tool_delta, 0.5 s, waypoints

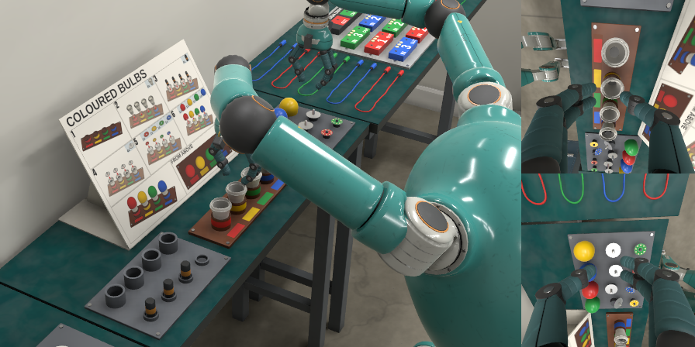R 145 1030 1893, -1 100 0, 89 1 -46, 34, tips 0 -26 145, 12 25 147, -12 25 147. L -30 1034 1490, 3 100 1, -88 3 47, 33, tips 0 26 145, 12 -25 146, -12 -25 147. Base. Camera 1143, 1 57 82, 100 -2 0

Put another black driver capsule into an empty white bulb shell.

R500500500500500500501t500500500i500500500m500500500 L694490516498503500501t500501500i500500500m500500500 B500500500
